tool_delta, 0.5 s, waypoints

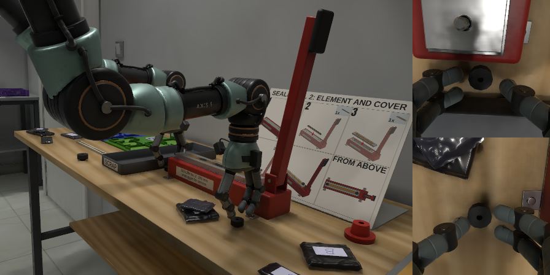R 80 288 702, 0 100 0, 76 0 65, 24, tips 0 -20 144, 12 20 145, -12 21 145. L -101 287 1067, 1 100 0, -76 1 -65, 36, tips 0 27 145, 12 -26 146, -12 -26 146. Base. Camera 324, 1 19 98, 100 -4 0

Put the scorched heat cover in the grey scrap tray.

R494492472492500501513t500493502i500505502m500505502 L502505460508502497501t500501500i500499500m500499500 B500500500
